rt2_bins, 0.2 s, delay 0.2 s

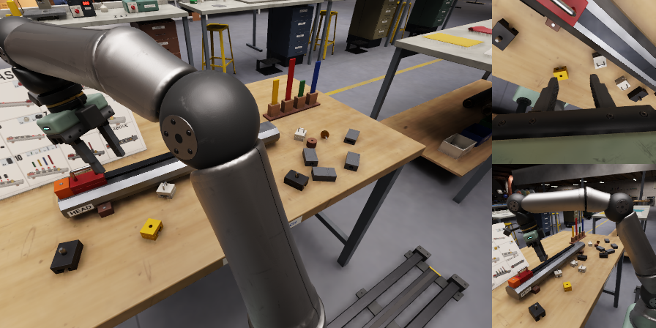R 483 166 1008, -20 -18 -96, 65 -76 0, 47. Base. Head -30 41. Camera 6 108 1329, 66 -37 -66, -49 -87 0

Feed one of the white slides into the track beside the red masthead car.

0 123 120 121 123 132 181 147 128 128 128 128 128
